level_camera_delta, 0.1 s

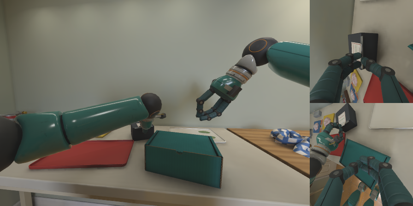R 165 75 364, -52 80 29, 85 49 18, 0, tips 0 -5 145, 12 4 146, -12 5 146. L -56 160 509, -18 54 83, 11 84 -53, 0, tips 0 7 145, 12 -8 146, -12 -7 146. Base. Camera 255, 0 9 100, 100 0 0

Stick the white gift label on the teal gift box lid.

R500500500t500503499i500498499m500498500 L508463484500500500501t500493497i500506497m500504498 B500500500
